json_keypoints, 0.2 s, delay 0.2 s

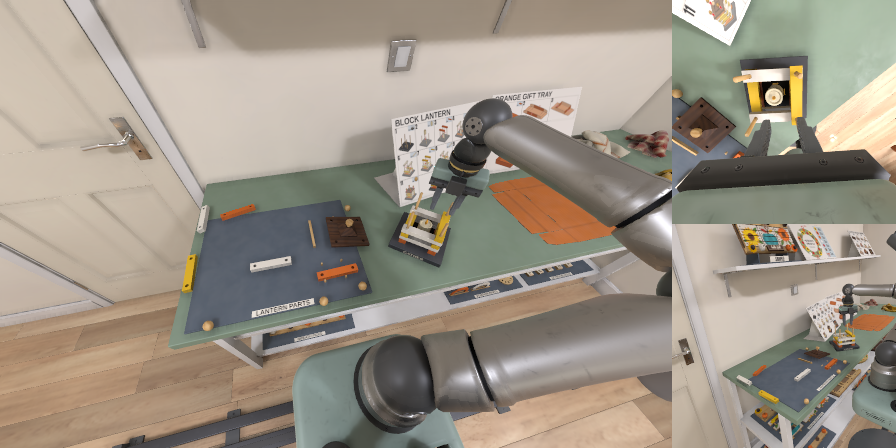R 355 -234 175, 0 0 -100, -63 -77 0, 37. Base. Camera 9 133 588, 64 -15 -75, -22 -98 0
{"arm": {"points": [354.3, -233.1, 294.7, 373.0, -211.4, 174.7, 336.7, -255.7, 174.7]}, "base": [0.0, 0.0, 0.000]}

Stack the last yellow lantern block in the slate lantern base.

{"arm": {"points": [363.2, -123.5, 285.8, 379.1, -99.2, 165.9, 348.7, -147.3, 165.6]}}
